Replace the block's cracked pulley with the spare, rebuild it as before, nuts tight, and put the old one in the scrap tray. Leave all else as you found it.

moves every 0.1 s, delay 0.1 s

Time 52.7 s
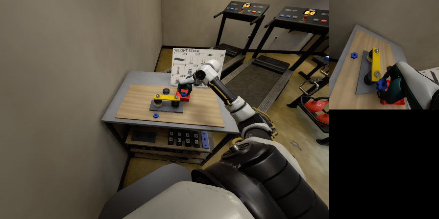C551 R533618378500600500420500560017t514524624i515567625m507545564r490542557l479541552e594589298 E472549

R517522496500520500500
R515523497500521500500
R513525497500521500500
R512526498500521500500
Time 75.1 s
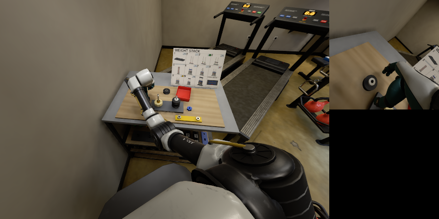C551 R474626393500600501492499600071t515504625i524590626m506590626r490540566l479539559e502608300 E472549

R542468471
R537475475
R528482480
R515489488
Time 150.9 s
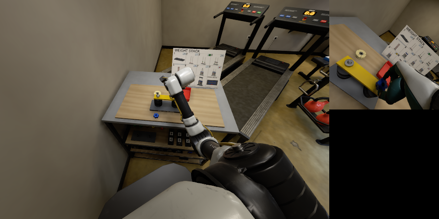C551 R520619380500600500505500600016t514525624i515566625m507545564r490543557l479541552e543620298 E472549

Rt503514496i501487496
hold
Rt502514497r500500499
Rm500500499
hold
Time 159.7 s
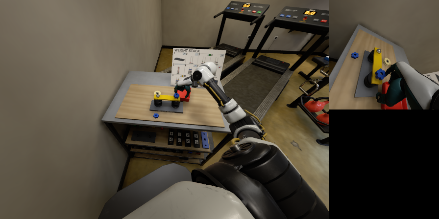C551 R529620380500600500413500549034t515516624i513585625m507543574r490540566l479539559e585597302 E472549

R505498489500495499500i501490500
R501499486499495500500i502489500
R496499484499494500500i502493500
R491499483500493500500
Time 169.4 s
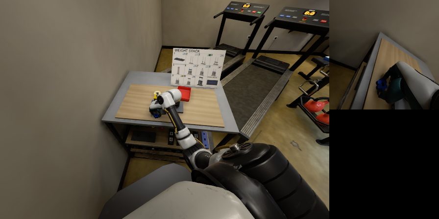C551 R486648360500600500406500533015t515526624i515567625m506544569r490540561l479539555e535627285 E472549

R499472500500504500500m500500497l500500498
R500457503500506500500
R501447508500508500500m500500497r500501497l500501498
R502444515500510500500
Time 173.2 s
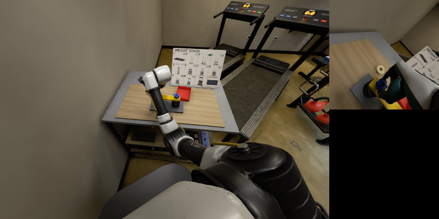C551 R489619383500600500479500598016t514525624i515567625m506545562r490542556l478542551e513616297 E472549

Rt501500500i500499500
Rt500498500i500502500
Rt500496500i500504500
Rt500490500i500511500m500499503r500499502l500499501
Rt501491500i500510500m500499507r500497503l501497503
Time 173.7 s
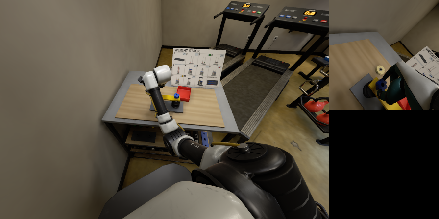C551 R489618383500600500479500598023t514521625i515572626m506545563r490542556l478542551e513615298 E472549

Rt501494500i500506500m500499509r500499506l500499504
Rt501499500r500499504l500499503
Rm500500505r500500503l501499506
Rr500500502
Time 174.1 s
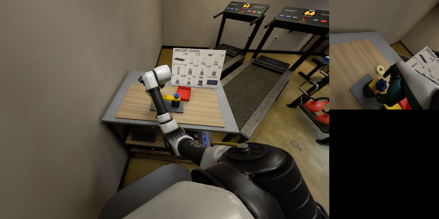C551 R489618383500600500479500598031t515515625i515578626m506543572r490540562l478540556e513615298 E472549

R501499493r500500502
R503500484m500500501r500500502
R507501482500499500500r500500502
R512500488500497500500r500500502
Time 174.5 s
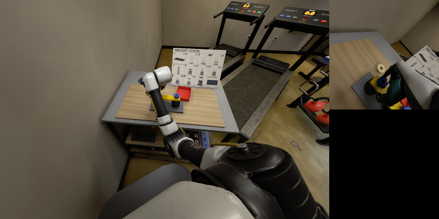C551 R491619379500600501478499598033t515515625i515583626m506543574r490540564l479539559e514618295 E472549

R516500493500495499500r500500502
R516500493499495499500i501490500
R512499491499495500500i501488499
R507499489499495500500i501487499
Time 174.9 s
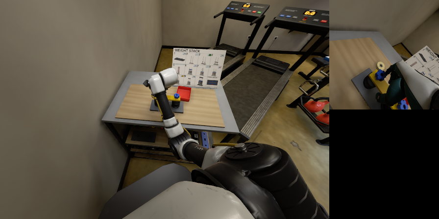C551 R496619377500600500472500596033t515515625i514583626m506543574r490540566l479539559e521620295 E472549

R500499487500494500500i501489499
R495499487500494500500i502491499
R490499489500494500500
R486499492500494500500
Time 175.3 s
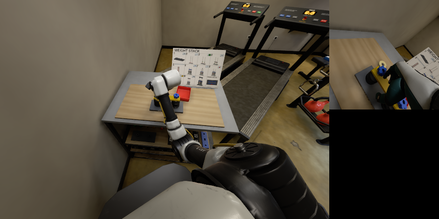C551 R495619373500600501466500594027t515515625i515572624m506543574r490540566l479539559e522621293 E472549

R484499495500494500500i501501501
R484499498499494500500i501504501
R486500502499494500500i500506502
R489500506500494500500i500508501
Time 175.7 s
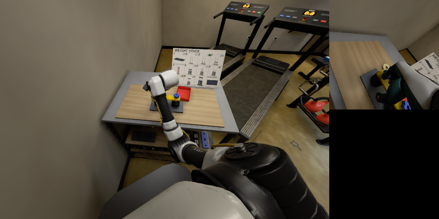C551 R490619372500600500458500591026t515516625i516570625m506543574r490540566l479539559e518620293 E472549

R493500509500495500500i500509501
R498499511500495500500i500509501
R504499512500495500500i499509501
R509499512500495500500i498509500
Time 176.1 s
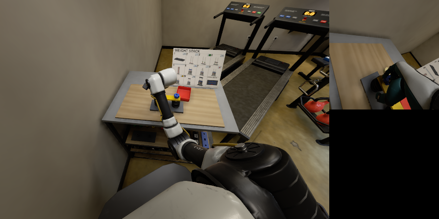C551 R489619376500600500452500587029t515516625i517577626m506543574r490540566l479539559e520619296 E472549

R514499511500495500500
R517498508500495500500
R518498505501495499500i497499500
R517498500501495499500i497495500
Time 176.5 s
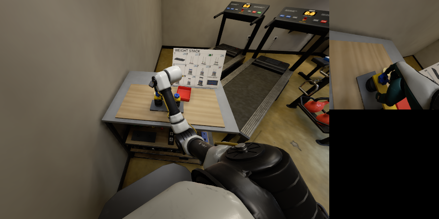C551 R494619380500600500445500584035t515516625i515587625m506543574r490540566l479539559e529618300 E472549

R514498496500495500500i498492500
R511498492500495500500i499491500
R506498490500495500500i501490500
R501498488500495500500i502489500
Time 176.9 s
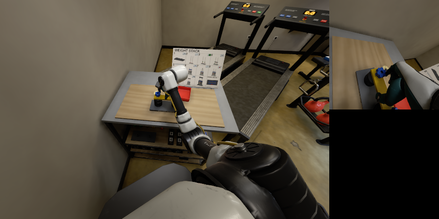C551 R499619378500600500440500580033t515515625i513584625m506543574r490540566l479539559e536618300 E472549

R496498487500495500500i502489500
R490499485500494500500i503490499
R485500486499494500500i502494499
R483500490499493500500i502500500
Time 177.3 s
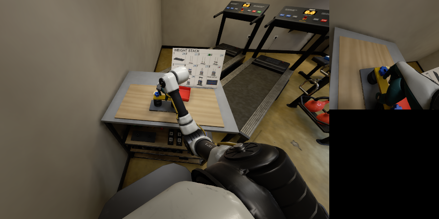C551 R496619374500600500435500576026t515516625i515570624m506543574r490540566l479539559e534619298 E472549

R485500497500494500500i501503501
R487500501500494500500i501506501
R491500505500495500500i500508501
R494499508500495500500i500509501
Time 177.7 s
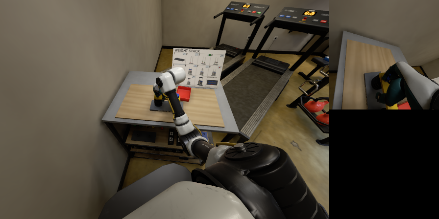C551 R492619374500600500429500570027t515516625i517571625m506543574r490540566l479539559e531619299 E472549

R498499511500495500500i499509501
R503499514500495500500i498510501
R508499515500495500500i498509500
R512499515500495499500i497506500
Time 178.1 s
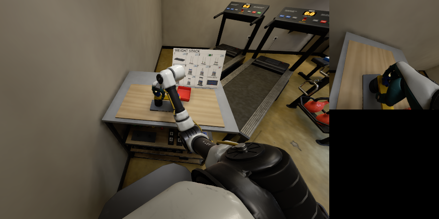C551 R492620379500600500423500564032t515516625i517582626m506543574r490540566l479539559e534616304 E472549

R515499512500495499500i497500500
R516498507500496500500i497496500
R515497502501496500500i498493500
R513498497501495500500i499491500
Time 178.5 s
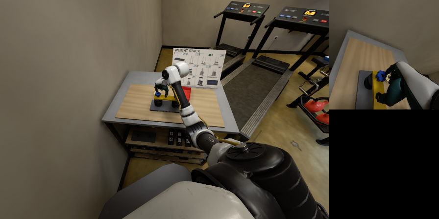C551 R497620382500600500419500559035t515515625i513587625m506543574r490540566l479539559e540613306 E472549

R510498493500495500500i501490500
R506498490500495500500i502490499
R501498487500495500500i502489499
R497499483500494500500i503490499
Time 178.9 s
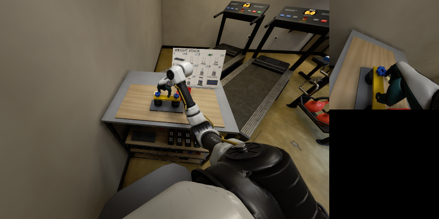C551 R500620380500600501416500554031t515515625i513579625m506543574r490540566l479539559e545613305 E472549

R491499483500493500500i502493500
R487499485500493499500i502499500
R486499490499494500500i501502501
R487500495499494500500i501506501
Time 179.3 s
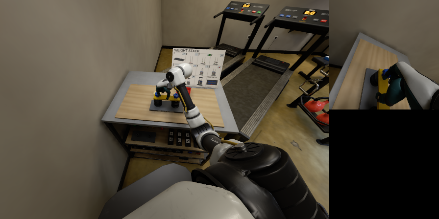C551 R497619375500600501412500547026t515516625i516569624m506543574r490540566l479539559e543615305 E472549

R489500500499494500500i500508501
R490500504500494500500i500509501
R493499508500495500500i499510501
R496499512500495500500i499511501
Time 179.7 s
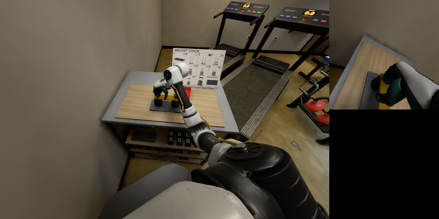C551 R493620376500600500408500540027t515516625i517572625m506543574r490540566l479539559e540613307 E472549

R500499516501495499500i498511501
R505499518501496499500i497507500
R509499517500496500500
R512498514500496500500i497498500
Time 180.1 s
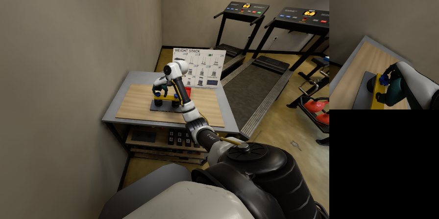C551 R495620382500600500406500533035t515516625i515587626m506543574r490540566l479539559e540609311 E472549

R513498509501495500500i498494500
R513498503501495500500i499492500
R512498498500495499500i500491500
R510498493500495499500i501490500
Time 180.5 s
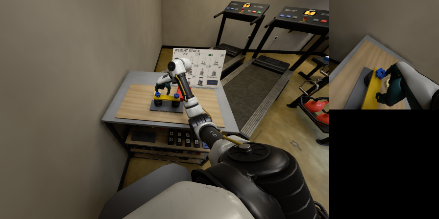C551 R499620385500600500404500526034t515515625i512586625m506543574r490540566l479539559e543607313 E472549

R506498489500495499500i502489500
R503499485500494500500i503488500
R498499481500494500500i503490499
R494500480500493500500
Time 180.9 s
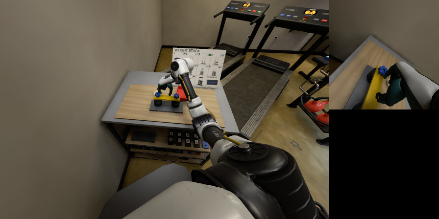C551 R501620381500600500402500521027t515515625i514572625m506543574r490540566l479539559e546607311 E472549

R490499484500494500500i502501500
R489500490499494500500i501504501
R488500495499494499500i500506501
R489500500499494499500i500508501
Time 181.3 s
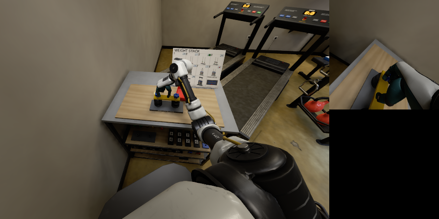C551 R497620377500600500401500513026t515516625i516570624m506543574r490540566l479539559e544609311 E472549

R490500505500494500500i499509501
R491499509500495500500i499510501
R494499514501495500500i498512501
R497499519501496500500i498512501
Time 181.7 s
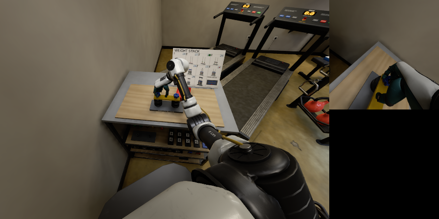C551 R494620380500600500400500504030t515516625i518578626m506543574r490540566l479539559e538606315 E472549

R494499516501497500500i497507500
R486499506500499499500i497500500
R483498498i497497500
R488497495i499495500
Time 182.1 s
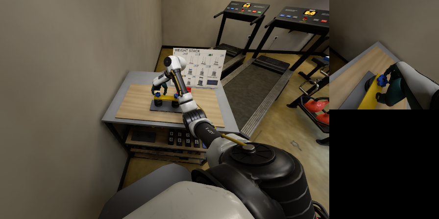C551 R490621383500600499400500501033t515515625i515584626m506543574r490540566l479539559e533603315 E472549

Ri500495500
Ri501496500
hold
R500499499500499500500t500505500i501494500
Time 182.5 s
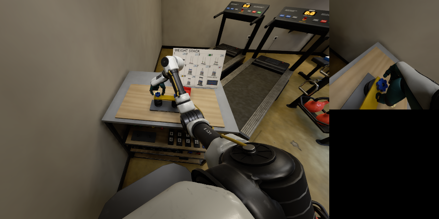C551 R489620383500600500400500501031t515515625i515579626m506543574r490540566l479539559e532603316 E472549

R499498499500492500500t500511500i500487500
R499498499500486500500t500511500i500487500
R499497499500488500500t500511500i500493500
Rt500500499i500497499
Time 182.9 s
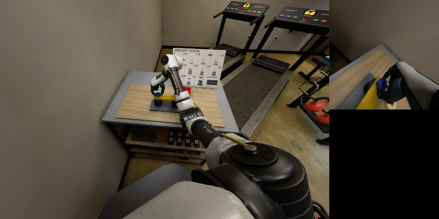C551 R489620383500600500401500488017t515524625i515568626m506543574r490540566l479539559e531600318 E472549

Rt501510497i502487496m500500499r500500499l500500499
R499498498501503500500t501519494i503477493m500500497r500500497l500500498
R500498498501519500500t502524493i504475491l501500497
R500498498500536500500t502524493m500500497r500500497
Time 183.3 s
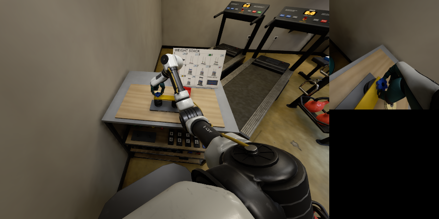C551 R489620383501600500400501496015t515525624i515565625m506544572r490540564l479539558e532602316 E472549

R501498498500537500500t502525492i504476491m500500497r500500497l501501497
R500498498500528500500t503525492i504474491m500500497r500500497
R500498499501522500500t504527491i504472489m500500497r500500497l500500498
R500498499500521500500m500500497r500500497l500500498
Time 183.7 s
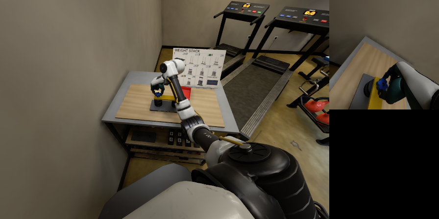C551 R489620383500600500408500538014t513526624i519566626m507544568r490540560l479540555e533610310 E472549

R499498498500520500500t506527490m500500497l500500498
R498498496500520500500t509527491i495472488m500500497r500501498l500501498
R498498496500520500500t512527491i493473488m500500497
R498498497500520499500t514527491m500501498r500501499l500501499
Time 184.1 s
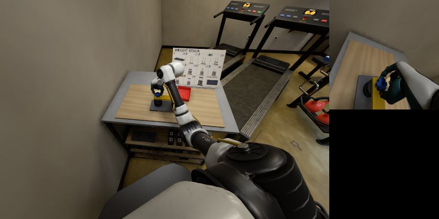C551 R489620383499600500422500562013t509527624i521565626m507544565r491540558l479540552e530614305 E472549

R500498498500520499500
R500498499500520499500t516528490i501473488m500501499r499501499l500501499
R500498499500513500500
R501497499500506500500t517528490i501473489r499501499l500501499
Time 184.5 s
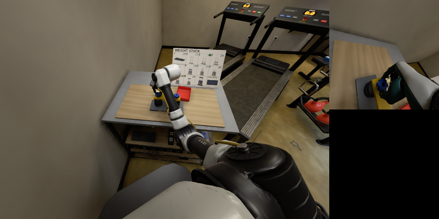C551 R489620383500600500438500579014t510526624i516565625m507545563r490541557l478541551e525615302 E472549

hold
hold
R498498497t514529490i499472488r500502499
Ri498471487
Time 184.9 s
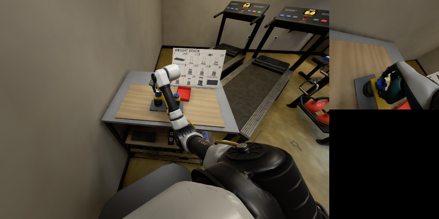C551 R489620383500600500439500580014t513526624i521565626m507545563r490542556l478542551e525615302 E472549

Rt514528490
Rt518529489i502473489
R501498499500500500500t515522493i502479492
R501498499501494500500t505508499i500493498
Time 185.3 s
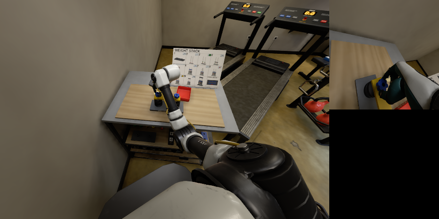C551 R489620383500600500438500578015t510525624i516565626m507545563r490543556l478542551e525615302 E472549

R501498499501488499500t500499500i501501500
R500498498500486500500t499497500i500503500
R500496499500488500500t499495500i500504500
R500488499t501484500i499516500m500499505r500498504l500498504
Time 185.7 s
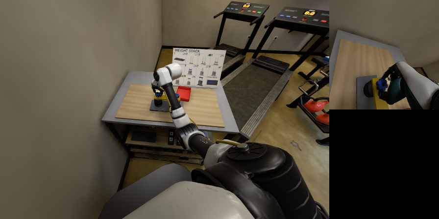C551 R489620383500600500426500567020t511523624i517569626m507545563r490543556l478542551e529614305 E472549

R499479500t503479500i499526499m500499506l500499503
R498479509500504500500t504484500i499518499m500500506r500498507l501498506
R496486521500508500500i499507499m500500506r500500504
R495497536500513500500t501499500m500500505r500500504l500500503
